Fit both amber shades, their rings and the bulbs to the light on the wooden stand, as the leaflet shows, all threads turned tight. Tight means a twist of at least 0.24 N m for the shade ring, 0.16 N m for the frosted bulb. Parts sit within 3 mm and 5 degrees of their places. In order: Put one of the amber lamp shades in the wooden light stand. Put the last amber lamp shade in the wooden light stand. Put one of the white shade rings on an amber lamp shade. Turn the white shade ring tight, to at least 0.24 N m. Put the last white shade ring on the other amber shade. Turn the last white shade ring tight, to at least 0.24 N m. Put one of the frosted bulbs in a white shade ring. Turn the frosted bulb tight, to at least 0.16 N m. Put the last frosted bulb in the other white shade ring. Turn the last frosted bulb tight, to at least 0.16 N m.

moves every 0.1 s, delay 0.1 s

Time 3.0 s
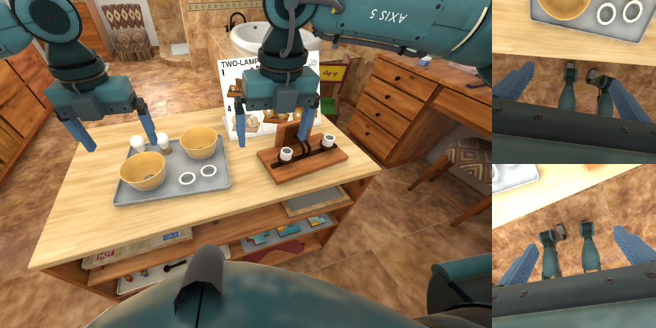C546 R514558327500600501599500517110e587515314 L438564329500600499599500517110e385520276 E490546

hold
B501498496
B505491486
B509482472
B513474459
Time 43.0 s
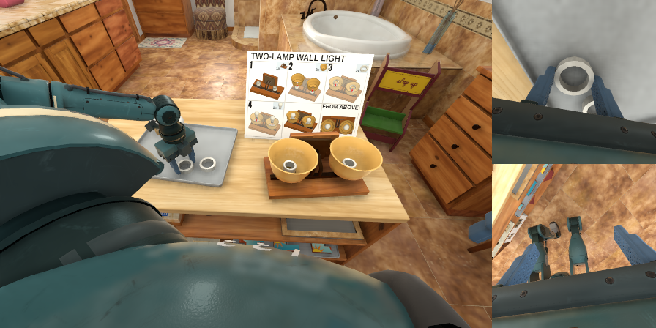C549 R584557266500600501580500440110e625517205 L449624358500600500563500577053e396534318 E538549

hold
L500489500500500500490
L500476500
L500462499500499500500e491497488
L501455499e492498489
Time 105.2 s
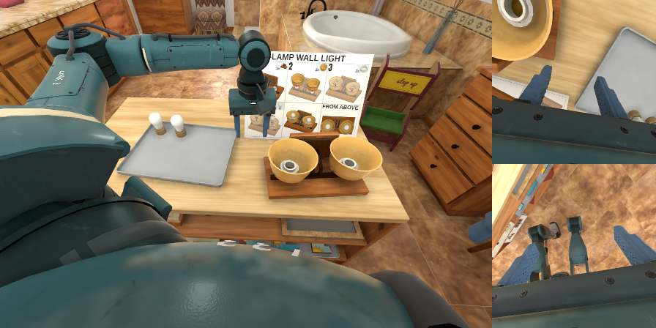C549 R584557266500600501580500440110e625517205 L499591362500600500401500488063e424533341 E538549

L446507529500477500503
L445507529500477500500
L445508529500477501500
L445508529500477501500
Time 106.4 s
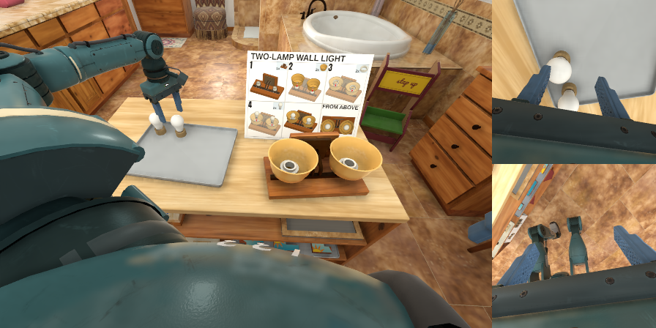C549 R584557266500600501580500440110e625517205 L431600398500600499451499413066e406536328 E538549

L464505519501490500500e509500509
L473504515500493500500e510502509
L481503512e510501508
L490501507
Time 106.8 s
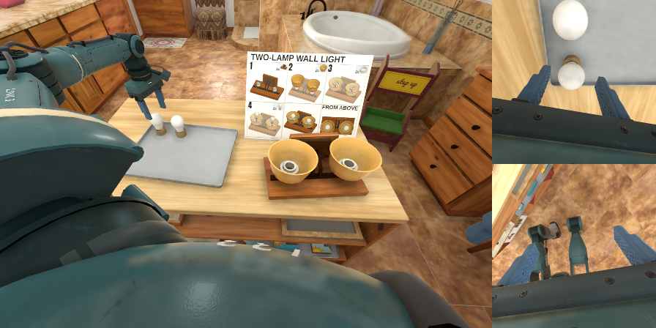C549 R584558266500600501580500440110e625517205 L417602405500600499463499407066e410536332 E538549

hold
hold
hold
hold
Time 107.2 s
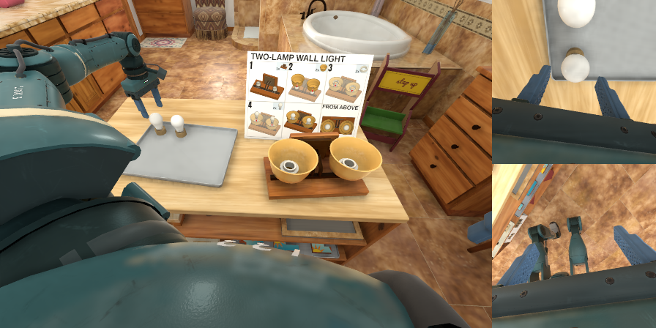C549 R584557266500600501580500440110e625517205 L415602406500600499463499407066e411536332 E538549

L500502499
L500505499500499501500
L500506499
L500506500501500500500
L500506499
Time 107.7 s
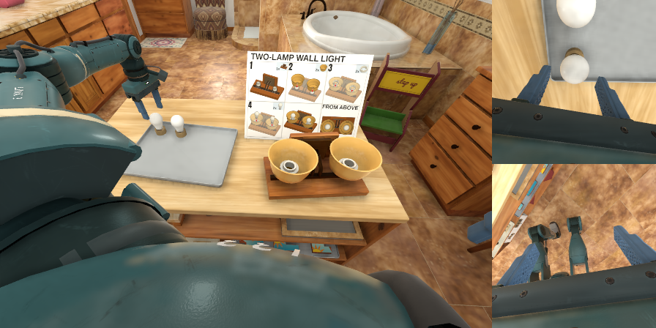C549 R584557266500600501580500440110e625517205 L415604406499600499464499407066e411536332 E538549

L499506499500499500500
L500506500500499500500
L501506500
L500505500
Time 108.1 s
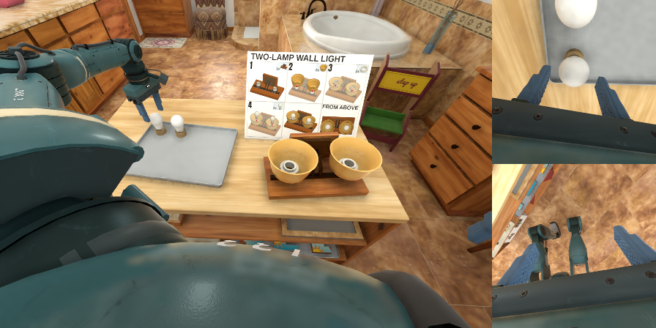C549 R584557266500600501580500440110e625517205 L415607406500600500465500406066e410537332 E538549

L499505499
L500506500
L500506500
L500506500
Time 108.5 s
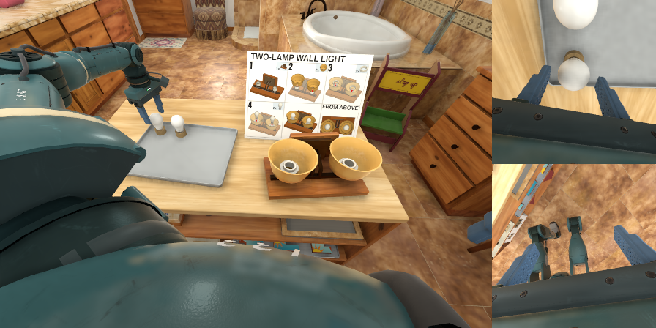C549 R584557266500600501580500440110e625517205 L415609406499600500465500406066e411538332 E538549

L500506500
L500506500
L500505500
L500505500
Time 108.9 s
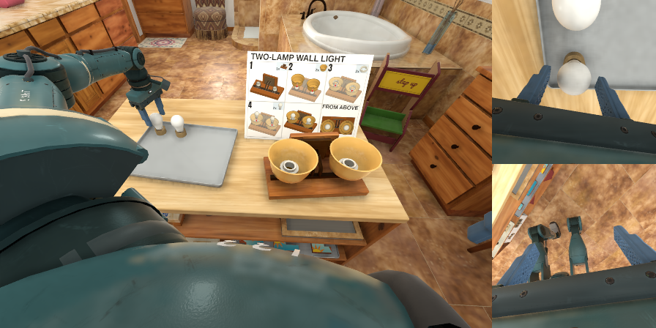C549 R584557266500600501580500440110e625517205 L415611406500600500465500406066e411538333 E538549

L500506500
L500506500
L500505500
L500503500
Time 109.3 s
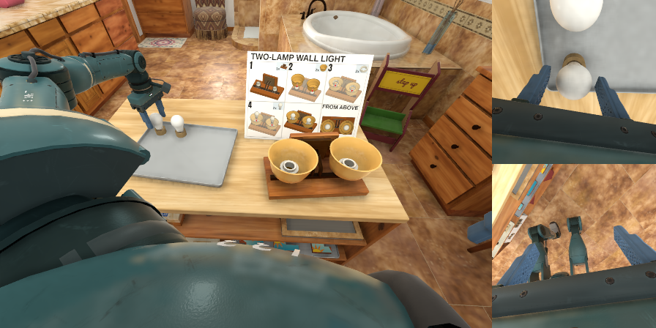C549 R584557266500600501580500440110e625517205 L415614406499600500465500406066e412539333 E538549

hold
hold
L500500500500500500475
hold
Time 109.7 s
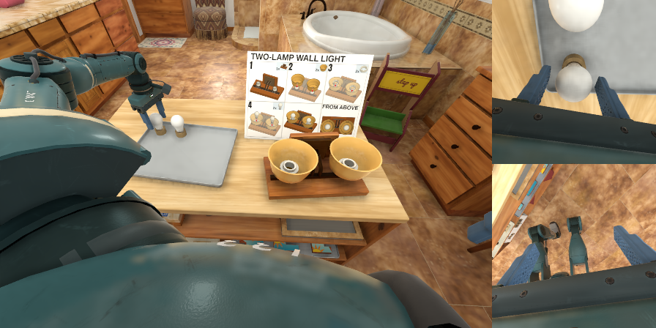C549 R584557266500600501580500440110e625517205 L415614406499600500465500406056e412539333 E538549

hold
hold
hold
hold
L500500500500500500494
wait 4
L500489500
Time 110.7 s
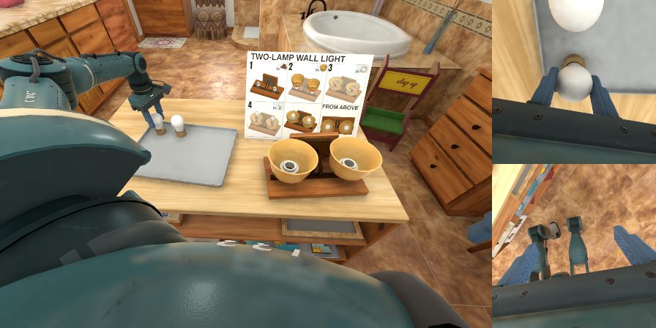C549 R584557266500600501580500440110e625517205 L415614405499600500465500406045e412539333 E538549

L500477500500499500500
L501466500500494500500
L503461499500489500500
L508461496500486500500
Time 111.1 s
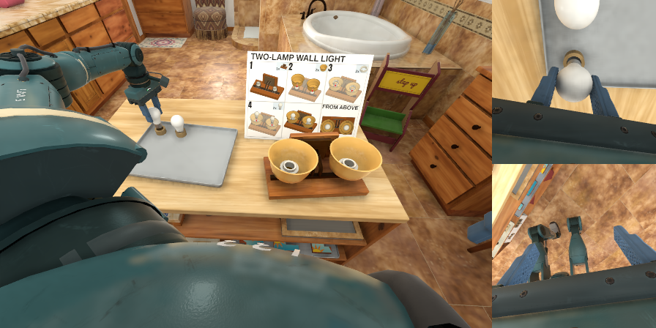C549 R584557266500600501580500440110e625517205 L415604406500600500470500405045e409536331 E538549

L514464494500485500500
L524470491499484500500
L532475488499482500500
L541481485500478500500
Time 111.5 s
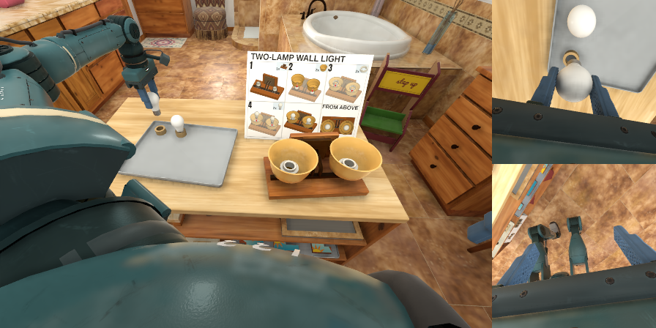C549 R584557266500600500580500440110e625517205 L423590403499600500492500400045e407534329 E538549

L549486482500475500500
L555491480499472499500
L557494479499471499500
Re500501500 L558495478499469499500e510495509
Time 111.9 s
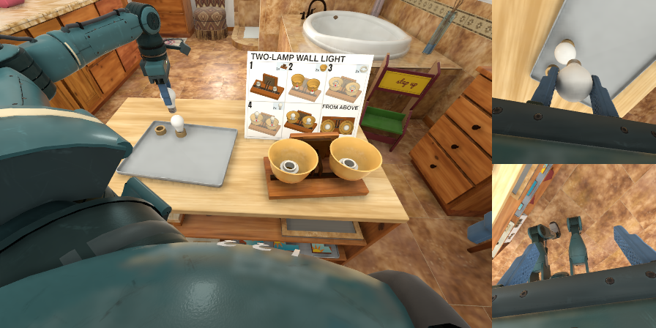C549 R584557266500600500580500440110e625517205 L443585395499600500528500404045e408534330 E538549

L558496478500468499500
L558495479500467499500
L557496479499467499500
L557496480499467499500
